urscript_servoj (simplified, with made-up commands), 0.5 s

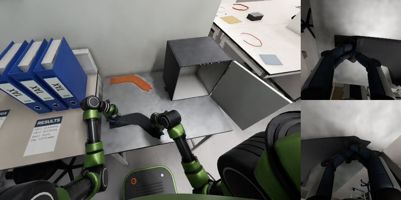R joints -16 -16 131 16 -78 157, 386 -103 856, 0 0 -100, -76 -65 0, 0, tips 0 -4 144, 12 6 146, -12 6 146. L joints 1 6 108 42 -106 109, 496 160 857, 0 0 -100, 10 -99 0, 0, tips 0 4 144, 12 -5 146, -12 -7 146. Torso joints 600. Base. Head -10 55. Camera 103 -12 1595, 56 -10 -82, -17 -98 0
right: servoj([-0.2805, -0.2767, 2.2787, 0.2734, -1.3575, 2.7485])
right: rq_move(255)
right: set_thumb([0.000, -0.004, 0.144])
right: set_index([0.012, 0.006, 0.146])
right: set_middle([-0.012, 0.006, 0.146])
left: servoj([0.0246, 0.1105, 1.8857, 0.7282, -1.8415, 1.9063])
left: rq_move(255)
left: set_thumb([0.000, 0.004, 0.144])
left: set_index([0.012, -0.005, 0.146])
left: set_middle([-0.012, -0.007, 0.146])
set_torso([0.600])
set_base([0.000, 0.000, 0.0000])
set_head([-0.1736, 0.9605])

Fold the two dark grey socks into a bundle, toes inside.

right: servoj([-0.2946, -0.3048, 2.2601, 0.2686, -1.3082, 2.7482])
right: set_thumb([0.000, 0.027, 0.122])
right: set_index([0.012, -0.018, 0.132])
right: set_middle([-0.012, -0.018, 0.132])
left: servoj([0.0320, 0.0843, 1.8777, 0.7234, -1.8203, 1.8779])
left: set_thumb([0.000, -0.027, 0.122])
left: set_index([0.012, 0.020, 0.132])
left: set_middle([-0.012, 0.019, 0.131])
set_base([0.000, 0.000, 0.0001])
